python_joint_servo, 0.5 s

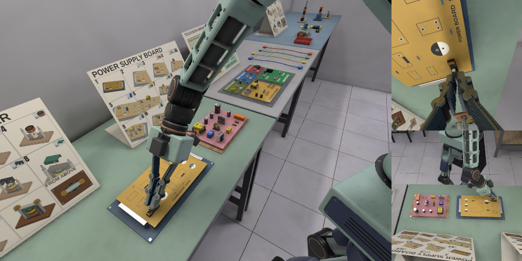R joints -47 44 -6 103 63 44 51, 314 472 67, -29 50 -82, -86 -50 0, 5. Torso joints 412. Base. Camera -6 490 528, 71 -32 -63, -43 -90 -3
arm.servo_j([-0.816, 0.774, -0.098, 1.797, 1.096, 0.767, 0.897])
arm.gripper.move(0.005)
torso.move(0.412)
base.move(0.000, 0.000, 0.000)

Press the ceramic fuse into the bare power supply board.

arm.servo_j([-0.814, 0.794, -0.093, 1.785, 1.103, 0.758, 0.890])
arm.gripper.move(0.000)
